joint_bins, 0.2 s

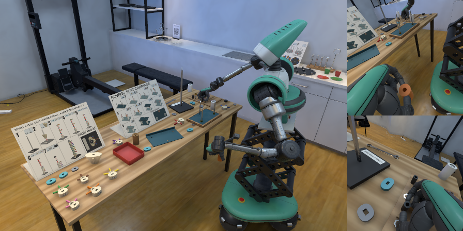R joints 95 60 -122 83 -111 14 -120, 602 -322 15, 7 34 -94, 99 -17 2, 13, tips 18 27 106, 17 66 107, 6 44 74, -10 40 66, -22 39 60. L joints -34 28 53 118 92 -99 -54, 208 400 77, -24 -25 -94, -71 71 0, 12, tips 18 -28 107, 18 -64 108, 6 -45 63, -10 -43 56, -22 -42 51. Torso joints 211. Base. Camera -54 1468 940, 40 -77 -49, -89 -46 1

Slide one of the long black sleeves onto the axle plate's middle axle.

128 128 128 128 128 128 128 18 128 129 128 128 126 128 128 128 128 128 128 128 128 128 128 128 128 128 128 128 128 128 0 128 128 128 128 128 128 128 128 128 128 128 128 128 128 128 128 128 128 128
